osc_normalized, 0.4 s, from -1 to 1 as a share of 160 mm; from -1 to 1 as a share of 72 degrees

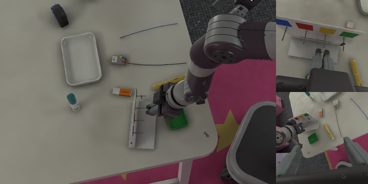R 397 43 289, 43 53 -73, 42 -84 -35, 94. L 485 314 87, 52 21 -83, 38 -93 0, 7. Camera 218 765 1400, 23 -34 -91, -89 -46 -6

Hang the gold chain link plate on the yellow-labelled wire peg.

[0.000, 0.000, 0.000, 0.000, 0.000, 0.000, -1.00, 0.015, 0.004, -0.001, 0.000, 0.000, 0.000, 0.90]
